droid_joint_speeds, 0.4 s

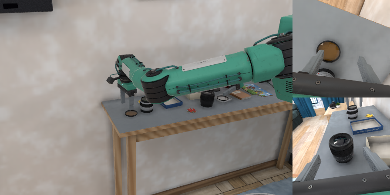R joints 37 54 -70 119 -85 17 -45, 470 -56 74, 26 91 -32, 96 -27 1, 94. L joints 67 41 -71 70 73 -87 103, 705 358 41, 0 1 -100, 97 -23 0, 75. Torso joints 626. Base. Camera -226 1115 619, 66 -63 -41, -69 -73 1

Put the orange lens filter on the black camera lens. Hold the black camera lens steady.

[0.00, 0.00, 0.00, 0.00, 0.00, 0.00, 0.00, 0.14, -0.03, 0.16, -0.05, 0.28, 0.05, 0.01, 0.15, 0.32, 0.000, 0.000, 0.000, 0.000]
